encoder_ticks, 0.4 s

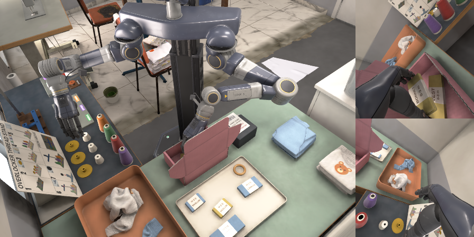R joints 64 82 -55 91 89 -88 -10, 502 -292 294, 0 0 -100, 82 57 0, 96, tips 15 -12 123, 21 106 124, 4 106 125, -13 107 122, -28 104 102. L joints 68 73 -100 132 43 -66 26, 387 154 119, 14 17 -97, -76 65 0, 96, tips 15 9 124, 21 -103 125, 4 -102 125, -12 -97 121, -27 -96 106. Torso joints 541. Base. Camera 1034 331 1077, -61 -23 -76, -26 96 -8
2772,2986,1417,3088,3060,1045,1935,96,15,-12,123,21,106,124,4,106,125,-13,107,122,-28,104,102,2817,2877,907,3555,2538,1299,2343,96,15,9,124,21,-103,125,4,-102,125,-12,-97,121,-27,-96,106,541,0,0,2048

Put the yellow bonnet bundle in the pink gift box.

2772,2986,1417,3088,3060,1045,1935,96,15,-12,123,21,106,124,4,106,125,-13,107,122,-28,104,102,2823,2864,884,3549,2514,1309,2342,82,15,-3,127,21,-98,127,4,-97,126,-12,-97,121,-27,-98,106,541,0,0,2048
